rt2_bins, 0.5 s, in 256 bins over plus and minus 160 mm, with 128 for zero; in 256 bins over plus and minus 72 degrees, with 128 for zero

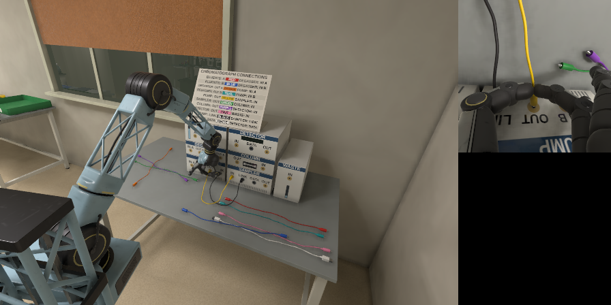R 768 -212 51, 20 12 -97, 12 98 15, 0, tips 0 -14 158, 30 98 175, 0 7 161, -30 96 176. Base. Camera -340 -492 774, 88 13 -45, 16 -99 4

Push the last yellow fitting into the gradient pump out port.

0 134 134 131 128 128 128 255 128 125 130 128 135 124 128 133 131 128 137 123 128 128 128
